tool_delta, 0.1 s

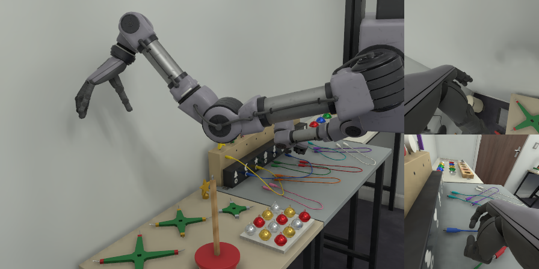R 357 767 1831, -17 91 38, 94 2 35, 6, tips 16 32 108, 22 61 110, 5 44 74, -11 40 66, -27 38 60. L -269 309 1096, 2 99 -10, 98 -1 19, 96, tips 15 12 123, 26 -105 124, 5 -106 125, -16 -106 122, -40 -102 103. Base. Camera 806, -2 34 94, 100 6 0

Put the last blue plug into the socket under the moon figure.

R506520512499502501499t500499500i500500500m500500500r500500500l500500500 L500500500 B500500500
